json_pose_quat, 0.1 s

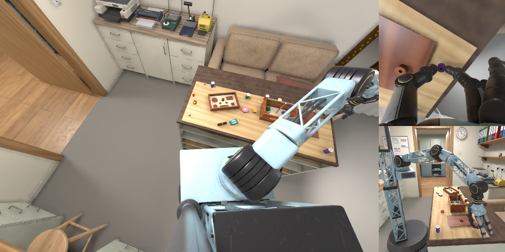R 457 -808 59, 1 0 -100, 9 -100 0, 16, tips 0 -22 176, 30 111 167, 0 17 178, -30 111 167. Camera 1 199 951, 43 -2 -90, -5 -100 0
{"arm": {"position": [0.457, -0.808, 0.059], "rotation": [0.000, 0.999, 0.044, 0.004], "gripper": 0.016, "thumb": [0.000, -0.022, 0.176], "index": [0.030, 0.111, 0.167], "middle": [0.000, 0.017, 0.178], "ring": [-0.030, 0.111, 0.167]}}

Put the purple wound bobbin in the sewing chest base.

{"arm": {"position": [0.466, -0.768, 0.093], "rotation": [-0.002, 0.979, 0.206, 0.006], "gripper": 0.001, "thumb": [0.000, -0.018, 0.175], "middle": [0.000, 0.011, 0.177], "ring": [-0.030, 0.110, 0.169]}}
